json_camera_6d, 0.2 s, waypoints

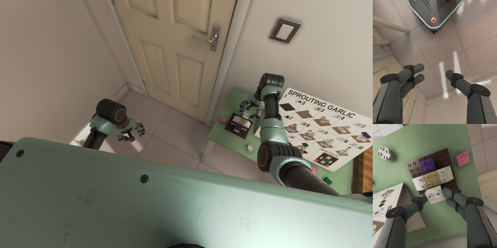R 333 -54 798, -4 48 87, -68 -65 33, 30, tips 0 -21 146, 12 21 147, -12 30 147. L -254 57 709, 0 43 90, -86 47 -22, 42, tips 0 30 146, 12 -29 147, -12 -28 146. Base. Camera 1531, 0 -43 -90
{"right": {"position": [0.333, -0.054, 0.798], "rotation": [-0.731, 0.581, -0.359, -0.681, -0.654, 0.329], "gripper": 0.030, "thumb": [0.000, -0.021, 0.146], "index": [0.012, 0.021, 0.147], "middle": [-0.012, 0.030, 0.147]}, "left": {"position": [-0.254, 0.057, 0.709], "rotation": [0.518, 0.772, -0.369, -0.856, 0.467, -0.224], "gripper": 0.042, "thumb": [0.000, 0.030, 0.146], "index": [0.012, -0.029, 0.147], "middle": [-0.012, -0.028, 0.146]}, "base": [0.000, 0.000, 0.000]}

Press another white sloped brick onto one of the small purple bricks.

{"right": {"position": [0.334, -0.058, 0.803], "rotation": [-0.732, 0.583, -0.353, -0.680, -0.657, 0.325], "gripper": 0.015, "thumb": [0.000, -0.013, 0.144], "index": [0.012, 0.008, 0.143], "middle": [-0.012, 0.030, 0.147]}, "left": {"position": [-0.254, 0.057, 0.708], "rotation": [0.518, 0.772, -0.368, -0.856, 0.466, -0.225], "gripper": 0.042, "thumb": [0.000, 0.029, 0.146], "index": [0.012, -0.029, 0.147], "middle": [-0.012, -0.029, 0.146]}, "base": [0.000, 0.000, 0.000]}
